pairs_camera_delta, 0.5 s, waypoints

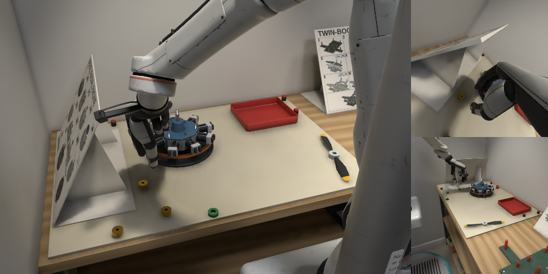R -141 44 931, 11 82 56, -41 -47 78, 42, tips 22 35 176, 33 98 178, 8 99 178, -14 57 94, -30 55 85. Base. Camera 628, -2 -86 -52

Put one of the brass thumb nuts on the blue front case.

position x=-1 y=+30 z=+10 rotation rx=-0.5 ry=-0.4 rz=-0.3 grip=+1 thumb thumb_x=+0 thumb_y=+0 thumb_z=+0 ring ring_x=+0 ring_y=+0 ring_z=+0 little little_x=+0 little_y=+0 little_z=+0 | base forward=+0 left=+0 turn_left=+0.0
